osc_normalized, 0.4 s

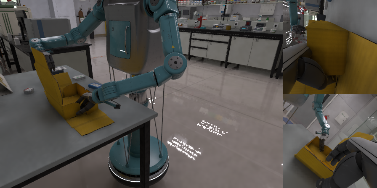R 425 -285 934, 0 45 -89, 0 89 45, 46, tips 15 16 125, 21 78 126, 4 78 125. L 447 108 818, 61 -27 -74, 16 96 -22, 0, tips 11 -42 123, 20 -54 126, 4 -54 125. Base. Camera 720 873 1247, -60 -69 -41, -75 66 -1

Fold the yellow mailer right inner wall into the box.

[-0.004, 0.043, -0.250, -0.020, -0.006, -0.009, 0.03, 0.000, 0.000, 0.000, 0.000, 0.000, 0.000, 0.000, 0.000, 0.000, 0.000, 0.000, 0.000, 0.000, 0.000, 0.000, 0.99, 0.000, 0.000, 0.000, 0.000, 0.000, 0.000, 0.000, 0.000, 0.000, 0.000, 0.000, 0.000]
